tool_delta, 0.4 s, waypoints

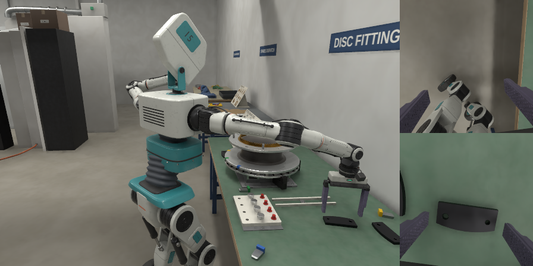R 582 606 911, 0 100 -1, -98 0 21, 128. L -137 364 1558, 0 100 0, 98 0 19, 128. Base. Camera 665, 0 28 96, 100 1 0

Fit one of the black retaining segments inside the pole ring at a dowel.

R500501545500499499500 B500500500
